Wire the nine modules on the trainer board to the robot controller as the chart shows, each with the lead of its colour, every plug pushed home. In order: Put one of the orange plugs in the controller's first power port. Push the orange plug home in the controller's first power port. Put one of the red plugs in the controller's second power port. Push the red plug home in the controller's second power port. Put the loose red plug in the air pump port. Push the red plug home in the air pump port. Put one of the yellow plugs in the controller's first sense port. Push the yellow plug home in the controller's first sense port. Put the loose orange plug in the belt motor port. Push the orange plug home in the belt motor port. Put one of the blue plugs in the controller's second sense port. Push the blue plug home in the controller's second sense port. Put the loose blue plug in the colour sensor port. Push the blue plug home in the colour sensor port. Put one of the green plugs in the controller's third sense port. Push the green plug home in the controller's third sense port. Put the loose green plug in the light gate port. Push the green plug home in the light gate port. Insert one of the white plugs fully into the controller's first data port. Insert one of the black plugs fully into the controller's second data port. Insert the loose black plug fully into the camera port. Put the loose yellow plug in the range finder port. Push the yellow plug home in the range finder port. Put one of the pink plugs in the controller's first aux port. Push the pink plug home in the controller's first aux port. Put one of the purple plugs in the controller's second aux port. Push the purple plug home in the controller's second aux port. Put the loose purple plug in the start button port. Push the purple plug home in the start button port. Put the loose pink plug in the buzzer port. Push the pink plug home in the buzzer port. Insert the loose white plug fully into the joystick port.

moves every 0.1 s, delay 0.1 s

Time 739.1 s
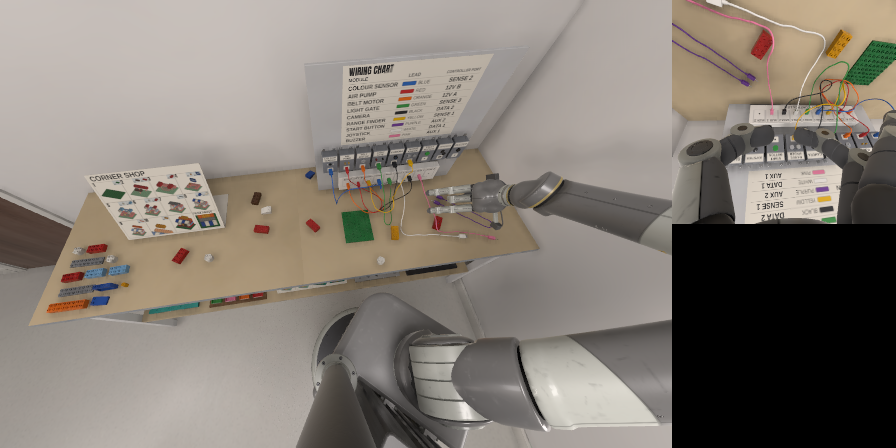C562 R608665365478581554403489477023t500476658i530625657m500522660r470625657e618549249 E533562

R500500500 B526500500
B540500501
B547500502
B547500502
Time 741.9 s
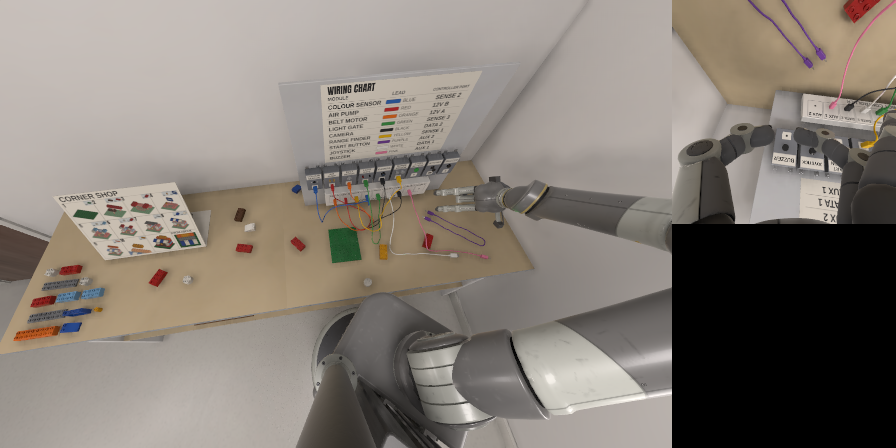C562 R626674375498578563402511484023t500476658i530625657m500522660r470625657e618551259 E533562

R521507516507500490500e496504520
R519505517508499490500e494503522
R515503518509498491500e493503523
R513501518510497491500e492503524
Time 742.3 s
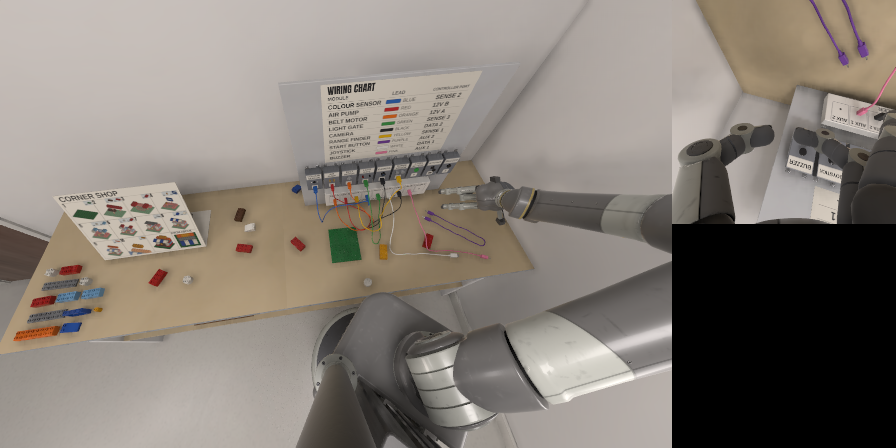C562 R635676382508570571405526485023t500476658i530625657m500522660r470625657e618554267 E533562

R509500518510495491500e491504525
R505498518510493491500e489504525
R500497517510491492500e488505526
R496497516510490494500e488506526
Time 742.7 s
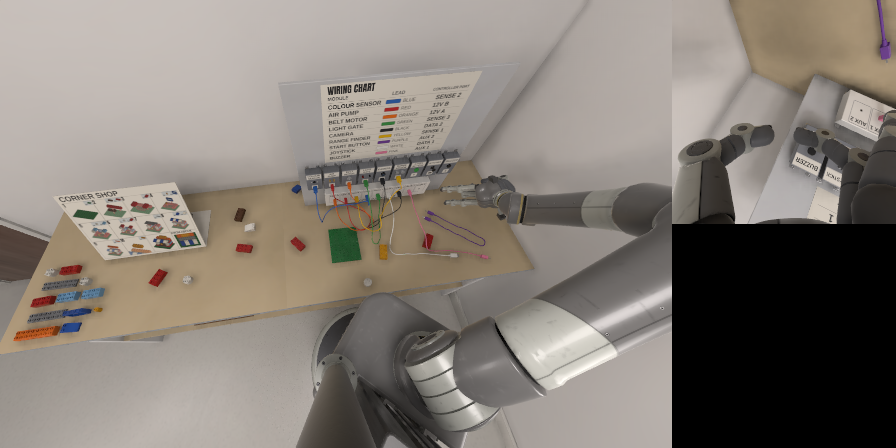C562 R638676390509557582410540481023t500476658i530625657m500522660r470625657e614556277 E533562

R493497514509488495500e488507526
R490499512508487496500e488508526
R489500509506486498500e488509525
R490502505503486500500e487510524
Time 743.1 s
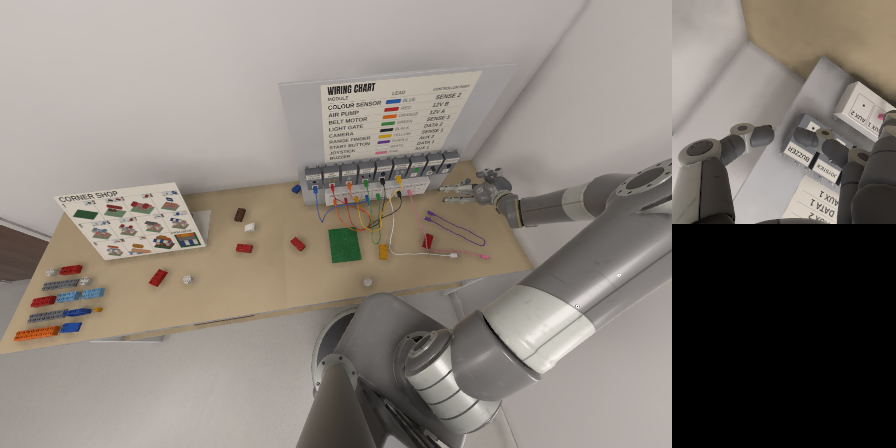C562 R634675397496546589418549470023t500476658i530625657m500522660r470625657e609559289 E533562

R492504501501486501500e486511524
R493505499499487501500e486511523
R495506497496487501500e486511522
R495507495494487501500e486512521
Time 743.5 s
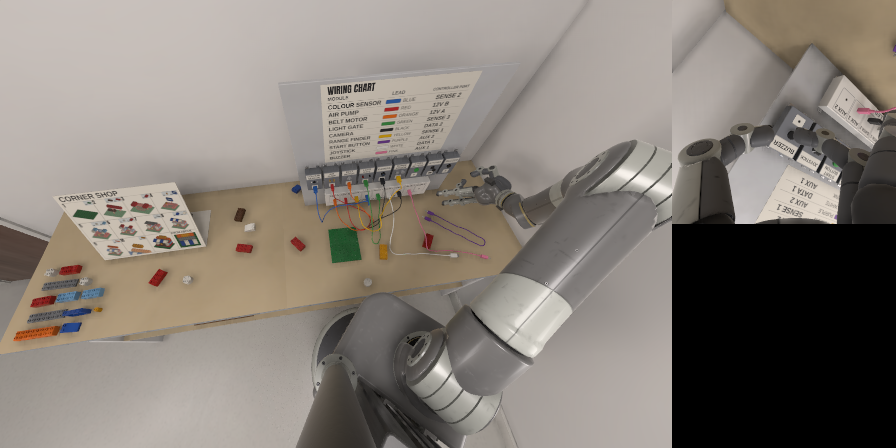C562 R630676397477546586425548454023t500476658i530625657m500522660r470625657e602564299 E533562

R495506493492488501500e485511520
R495506490490488501500e484510519
R495504489489488501500e483510518
R495504487487489500500e483510517
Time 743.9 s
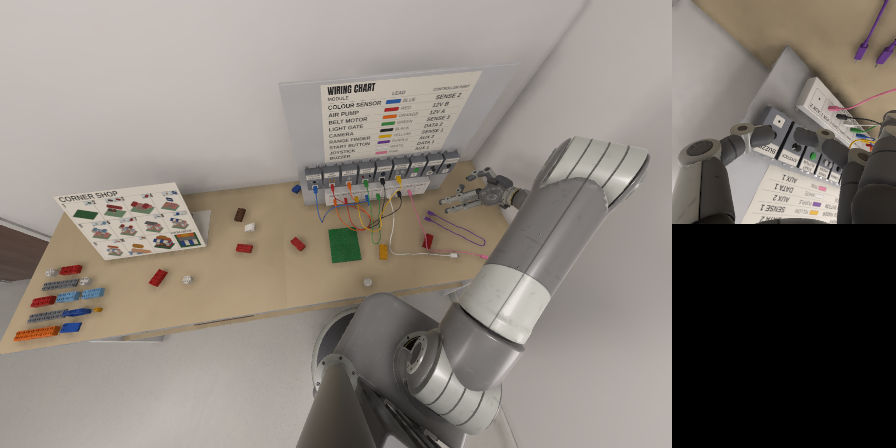C562 R627679392461557572435539434023t500476658i530625657m500522660r470625657e596568308 E533562

R496503486486490499500e483508515
R497501486486490498500e483509515
R498500486486491498500e483508513
R498499486486493498500e484508512
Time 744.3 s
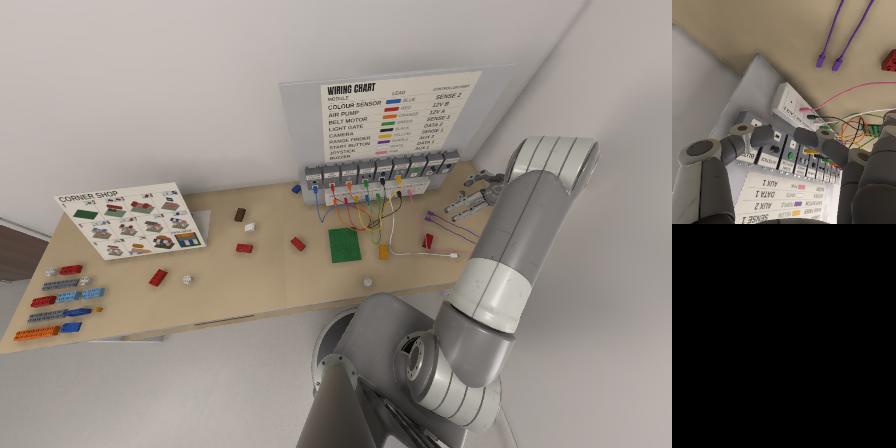C562 R626681386452571552447524418023t500476658i530625657m500522660r470625657e588572315 E533562

R499497486486493497500e484507511
R500495487486494496500e485505509
R501495488487495496500e487505508
R501495489489496496500e488505507
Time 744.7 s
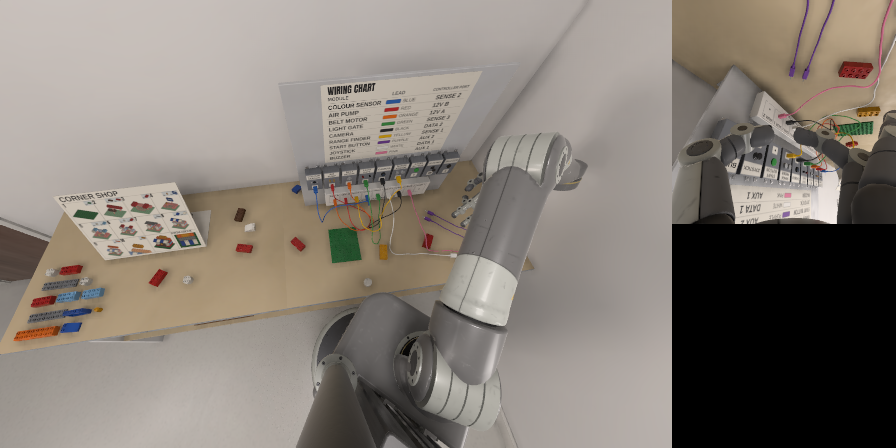C562 R625679379452582531456508410023t500476658i530625657m500522660r470625657e581575319 E533562

R501495490490496496500e489505506
R501495492491497497500e491505505
R501495494493498497500e493503504
R502496495495499498500e495502503
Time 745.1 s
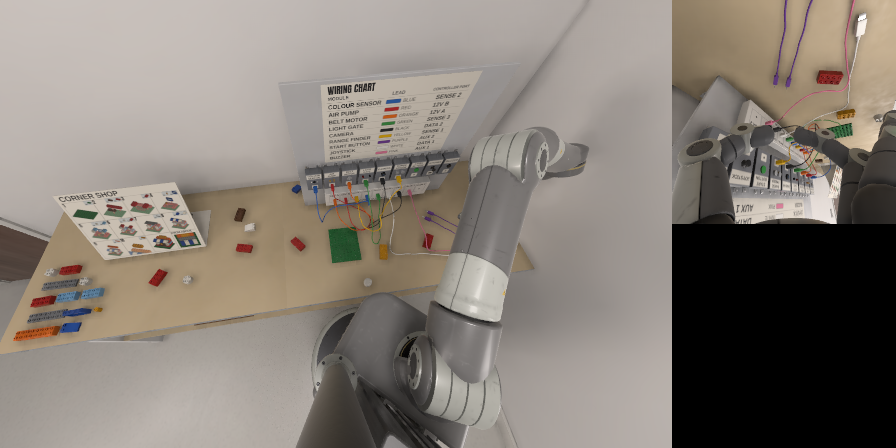C562 R626677374455588516461497408023t500476658i530625657m500522660r470625657e576577322 E533562

R501497496496499498500
R500498498
R500499499
hold
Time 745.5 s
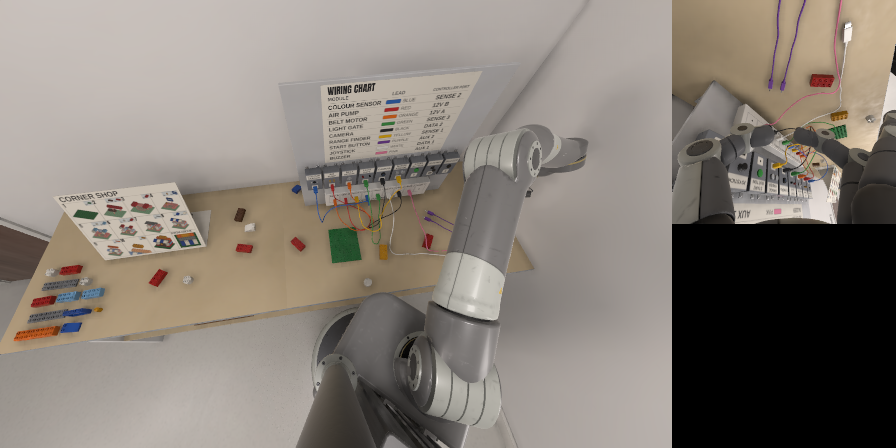C562 R626676373457590512462494408023t500476658i530625657m500522660r470625657e574578323 E533562

hold
hold
R498506503500499500500
R496513505499498500500
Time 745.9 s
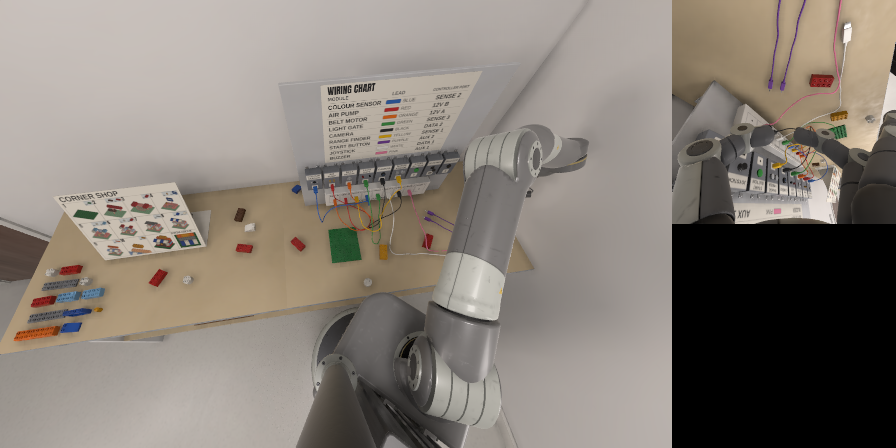C562 R626676373457590512462494408023t500476658i530625657m500522660r470625657e574578323 E533562

R493523508499496500500
R490533511500495500500
R487541515500494500500
R486545516500493500500
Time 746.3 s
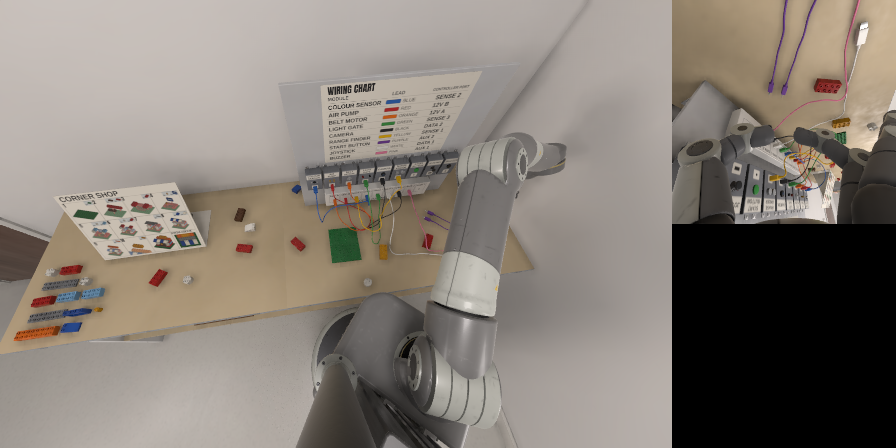C562 R623688377456590508468493405023t500476658i530625657m500522660r470625657e575585326 E533562

R487543515501493500500
R489536513501495500500
R492525509500497500500
R495516506500498499500
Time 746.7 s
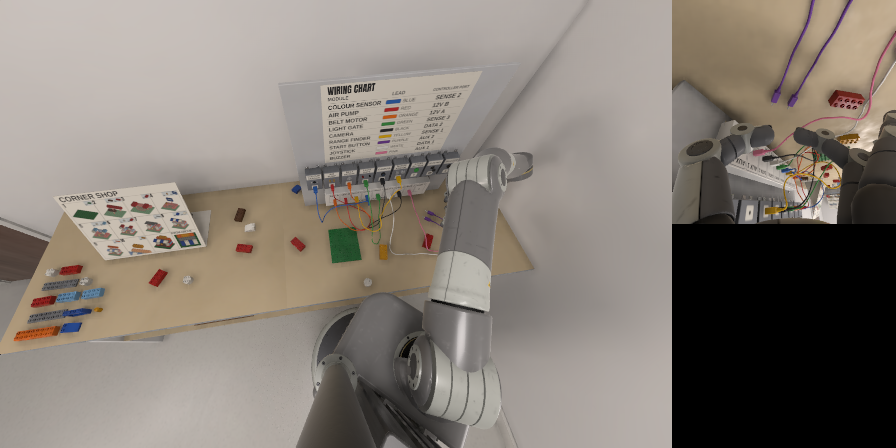C562 R617706383455589503478492403023t500476658i530625657m500522660r470625657e576599329 E533562

R497508503
hold
hold
hold
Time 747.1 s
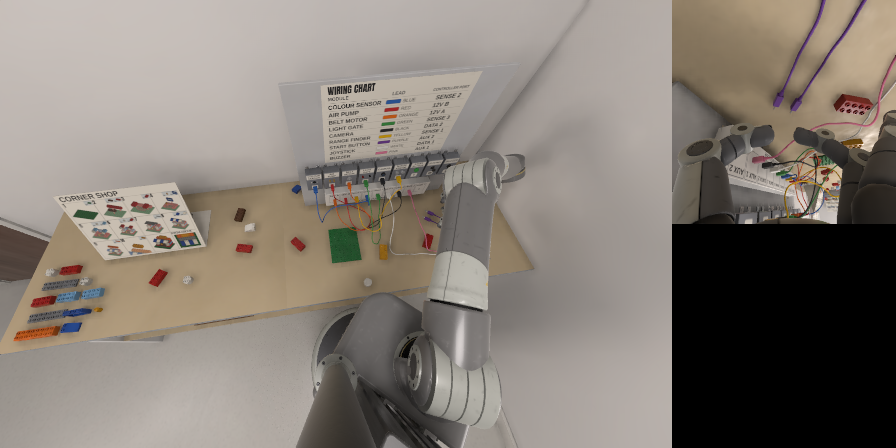C562 R616709384456590503479493403023t500476658i530625657m500522660r470625657e576602330 E533562

R500504500500500501500
R500510500500500502500
R500518500501500503500
R498525501501501504500
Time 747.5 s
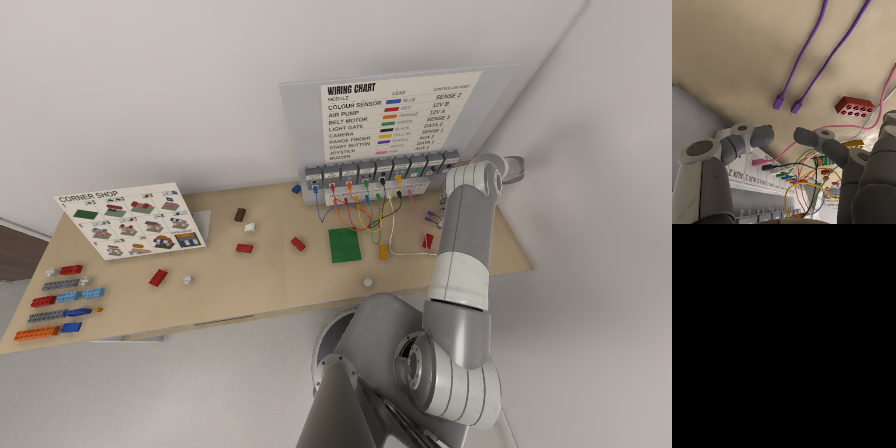C562 R616712384454589503479492403023t500476658i530625657m500522660r470625657e577604330 E533562

R497529501500501504500
R496530501501501504500
R496525501501501503500
R495519501
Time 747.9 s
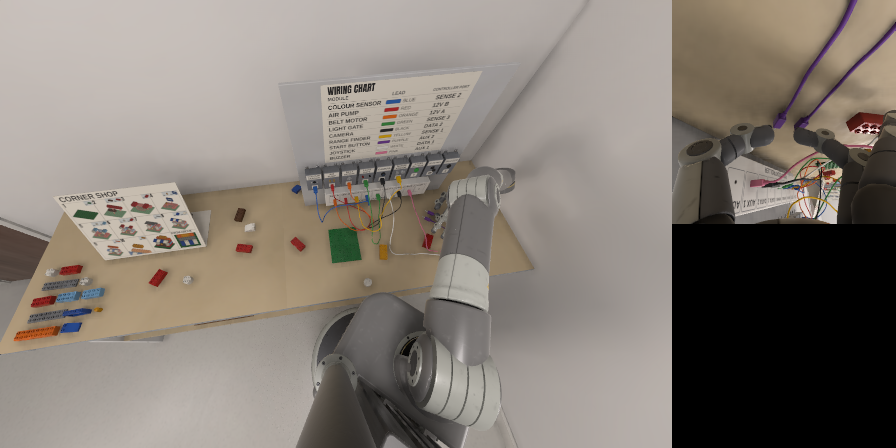C562 R614724385449586504478492403023t500476658i530625657m500522660r470625657e583614328 E533562

R495512501
R496507501
R498503500
R499502500
